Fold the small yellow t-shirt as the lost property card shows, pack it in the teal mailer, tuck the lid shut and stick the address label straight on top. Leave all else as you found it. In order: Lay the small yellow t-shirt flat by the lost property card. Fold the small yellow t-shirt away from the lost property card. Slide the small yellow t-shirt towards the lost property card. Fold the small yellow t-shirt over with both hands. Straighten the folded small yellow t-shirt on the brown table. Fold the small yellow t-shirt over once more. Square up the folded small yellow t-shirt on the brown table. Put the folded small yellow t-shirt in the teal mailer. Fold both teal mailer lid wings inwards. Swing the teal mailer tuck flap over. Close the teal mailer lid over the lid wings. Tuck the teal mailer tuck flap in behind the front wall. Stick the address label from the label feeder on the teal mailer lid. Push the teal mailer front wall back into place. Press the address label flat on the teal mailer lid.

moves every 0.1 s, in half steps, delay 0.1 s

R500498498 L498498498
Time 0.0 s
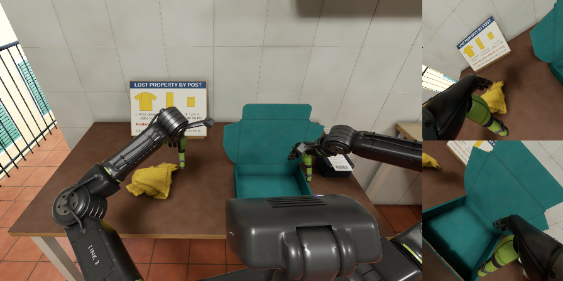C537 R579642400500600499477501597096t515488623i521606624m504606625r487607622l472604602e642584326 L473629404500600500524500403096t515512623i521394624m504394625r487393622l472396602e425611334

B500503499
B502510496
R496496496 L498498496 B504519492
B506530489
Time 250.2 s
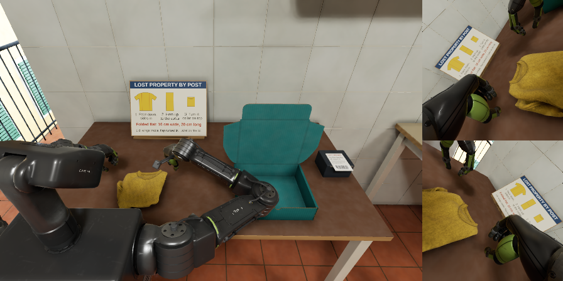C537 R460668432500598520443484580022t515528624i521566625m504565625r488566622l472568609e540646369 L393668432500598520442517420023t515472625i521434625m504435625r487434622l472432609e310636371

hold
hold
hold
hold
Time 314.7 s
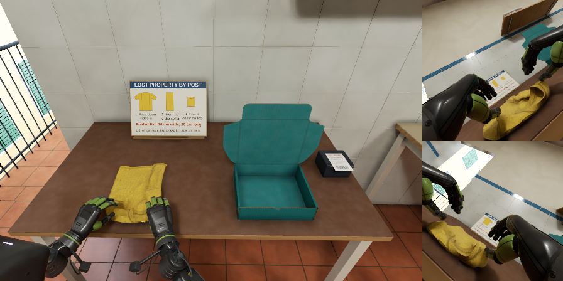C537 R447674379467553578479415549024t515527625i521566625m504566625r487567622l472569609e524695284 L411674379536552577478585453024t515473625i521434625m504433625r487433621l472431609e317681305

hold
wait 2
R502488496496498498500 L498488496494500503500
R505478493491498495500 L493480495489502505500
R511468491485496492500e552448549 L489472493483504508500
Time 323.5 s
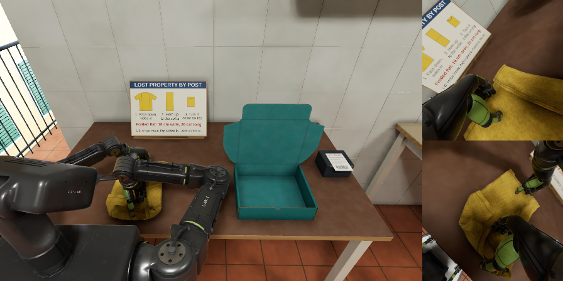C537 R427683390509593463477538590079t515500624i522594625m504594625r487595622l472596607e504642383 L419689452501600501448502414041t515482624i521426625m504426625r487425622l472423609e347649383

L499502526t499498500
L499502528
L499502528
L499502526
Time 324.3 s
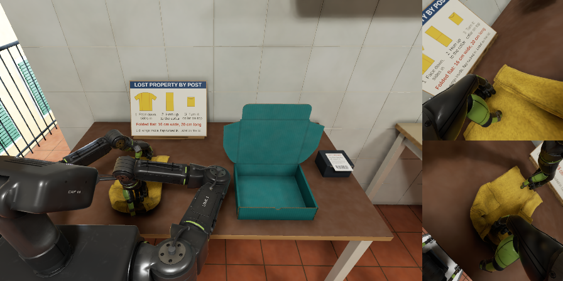C537 R427683390509593463477538590079t515500624i522594625m504594625r487595622l472596607e504642383 L419690464501600501448501414040t515481624i521426625m504426625r487425622l472423609e355647386

L499502526
L499502526i499500500
L499502524
L498502522
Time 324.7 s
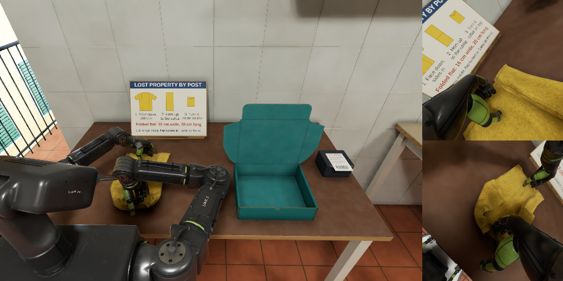C537 R427683390509593463477538590079t515500624i522594625m504594625r487595622l472596607e504642383 L419690469501600501448501414040t515481624i522425625m504426625r487425622l472423609e361646387

L498502516
L497502510t500499500
L498502504
hold
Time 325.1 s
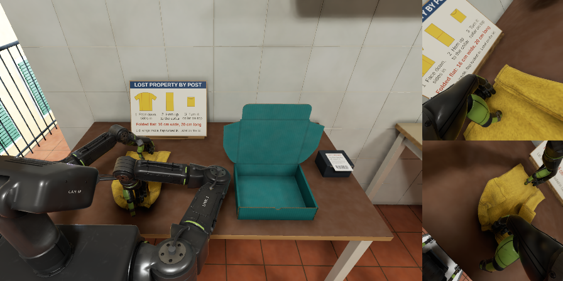C537 R427683390509593463477538590079t515500624i522594625m504594625r487595622l472596607e504642383 L419690473501600501448501414040t515481624i521426625m504426625r487425622l472423609e366644388

hold
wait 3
R499498494 Lt501498500
R497500488
R494500483
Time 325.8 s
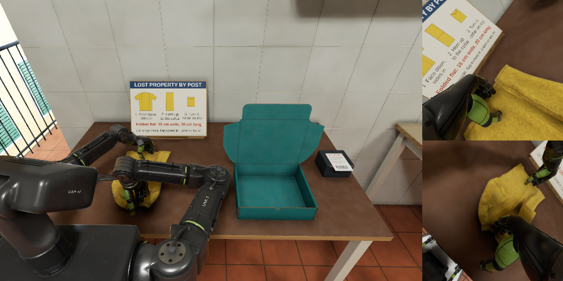C537 R427683389509593463477538590079t515500624i522594625m504594625r487595622l472596607e504642383 L419690474501600501448502414040t515481624i521426625m504426625r487425622l472423609e366644388

R494502479i499500500
R493500477
R493500477
R493500477 L498502498
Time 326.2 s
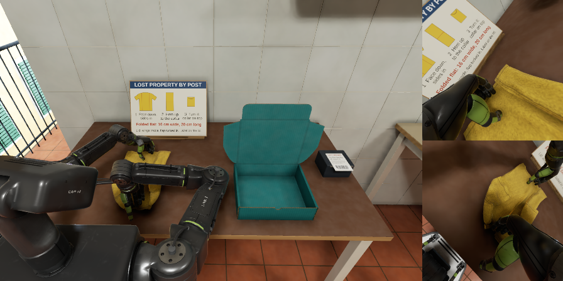C537 R426684385509593464477538590080t515500624i521594625m504594625r487595622l472596607e503643384 L419690474501600501448502414040t515480624i521426625m504426625r487425622l472423609e366644388

R493498477
R493498475e490492503 Lt500499501
R495498476e496480504 Lt500500501
R498498482e500478504
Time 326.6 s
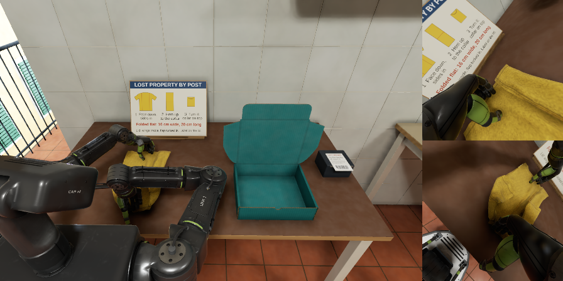C537 R424684380509593464477538590080t515500624i521594625m504594625r487595622l472596607e501643384 L419690474501600501448502414040t515480625i521426625m504426625r487425622l472423609e366644388

R498498486e498484502
hold
Lt500500499
Lt500500499
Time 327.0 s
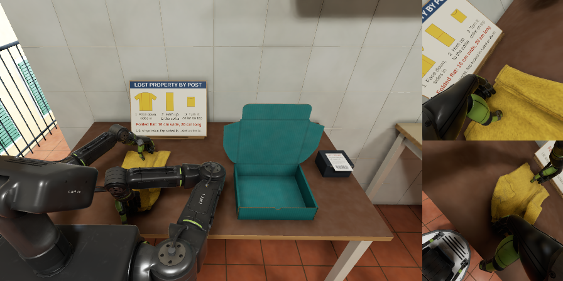C537 R424684378509593464477538590080t515500624i521594625m504594625r487595622l472596607e500639385 L419689474501600501448502414040t515480625i521426625m504426625r487425622l472423609e366644388

hold
R500496498t500504500i500495500m500495500r500496500l500496502
R502484496504498502500t501512501i500495501m500497500r500494500l500495502
R506470495508496501500t500505500i500496500m500496500r500497500l500497501
R511462495510494503500t500504500i500496500m500495500r500496500l500496501
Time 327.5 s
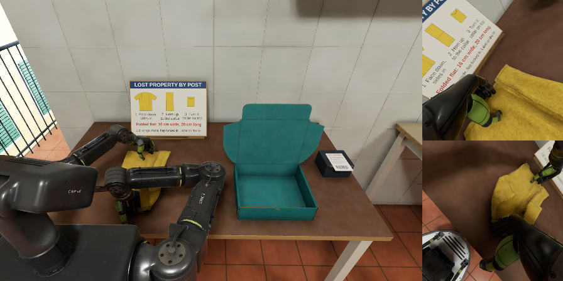C537 R424683377509593464477537590072t515504624i521591626m504591625r487591622l472593608e501639385 L419690474501600501448502414040t515481624i521426625m504426625r487425622l472423609e366644388

R516458496513492505500t500502499i500492499m500489500r500490500l500494501 Lt500501500
R522460502515492504500t500503500i501491500m500495500l500493501
R529462507513492505500t500509500i501492500m500495500r500492500l500494500
R536464512513492505500t500505500i500495500m500495500r500495500l500496500
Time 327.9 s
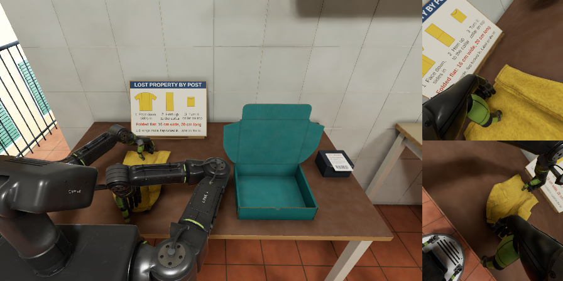C537 R427675378508596474471527592059t515509624i521583625m504583625r487582622l472586609e505634384 L419690474501600501448502414040t515481624i521426625m504426625r487425622l472423609e366644388

R542468515513492505500t500509500i500495500m500490500r500495500l500496500
R551472522512492503500t500503500i500495500m500495500r500495500l500496500
R557476526512492503500t500509500i500495500m500495500r500494500l500496500
R555484528513492505500t500504500i500495500m500495500r500495500l500496500
